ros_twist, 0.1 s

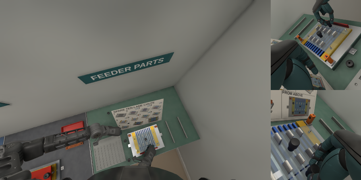R 44 -112 65, 4 0 -100, 70 -72 3, 14, tips 15 31 124, 24 60 126, 7 60 125, -10 43 56. L 172 150 140, 1 0 -100, 5 100 0, 18, tips 15 -24 124, 15 -70 126, 7 -44 74, -10 -40 66. Base. Head 0 69. Camera 216 0 992, 36 0 -93, 0 -100 0

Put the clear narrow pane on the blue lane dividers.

right_twist: {linear: {x: 0.000, y: 0.000, z: 0.000}, angular: {x: 0.00, y: 0.00, z: 0.00}}
right_gripper: {position: 0.000}
right_thumb: {thumb_x: -0.013, thumb_y: -0.057, thumb_z: 0.016}
right_index: {index_x: 0.008, index_y: 0.039, index_z: 0.019}
right_middle: {middle_x: 0.001, middle_y: 0.020, middle_z: 0.010}
right_ring: {ring_x: 0.000, ring_y: 0.000, ring_z: 0.000}
left_twist: {linear: {x: 0.000, y: 0.000, z: 0.000}, angular: {x: 0.00, y: 0.00, z: 0.00}}
left_gripper: {position: 0.018}
left_thumb: {thumb_x: 0.000, thumb_y: 0.000, thumb_z: 0.000}
left_index: {index_x: 0.000, index_y: 0.000, index_z: 0.000}
left_middle: {middle_x: 0.000, middle_y: 0.000, middle_z: 0.000}
left_ring: {ring_x: 0.000, ring_y: 0.000, ring_z: 0.000}
cmd_vel: {linear: {x: 0.000, y: 0.000}, angular: {z: 0.00}}
head: {pan: 0.00, tilt: 0.00}
